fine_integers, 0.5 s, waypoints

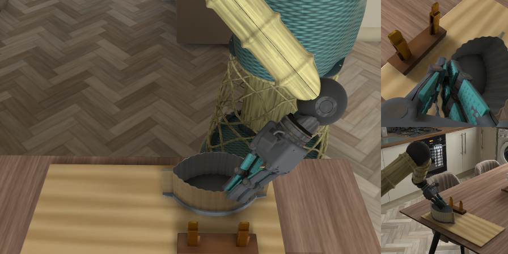R 721 53 76, 51 -44 -74, -69 -73 -4, 7. Camera 1210 147 710, -67 -27 -69, -39 92 2
72101,5328,7620,25268,-10255,10019,672

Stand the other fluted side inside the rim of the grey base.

72117,5316,7499,25342,-10308,9948,3917
